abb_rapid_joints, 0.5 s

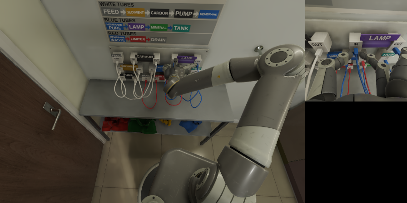R joints 13 64 53 121 44 -81 62, 668 301 1072, 89 22 -41, 24 -97 0, 19, tips 0 -22 176, 30 124 157, 0 20 178, -30 123 158. Torso joints 917. Base. Head 22 60. Camera 3 182 1770, 47 19 -86, 37 -93 0
MoveAbsJ [13.1,63.7,53.1,121.4,44.1,-80.8,62.2], vmax, fine, tool0;
g_MoveTo 18.7;
Set_thumb [0.0,-21.9,175.5];
Set_index [30.3,124.1,157.5];
Set_middle [0.0,20.1,177.8];
Set_ring [-30.3,123.4,158.0];
Set_torso [917.2];
Set_base [0.0,0.0,0.0];
Set_head [21.9,59.8];

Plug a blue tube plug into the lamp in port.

MoveAbsJ [18.4,49.3,62.2,130.3,64.6,-75.8,58.2], vmax, fine, tool0;
g_MoveTo 19.1;
Set_thumb [0.0,-22.3,175.7];
Set_index [30.3,124.3,157.4];
Set_middle [0.0,20.3,177.8];
Set_ring [-30.3,123.5,157.7];
Set_base [-0.1,0.0,0.0];
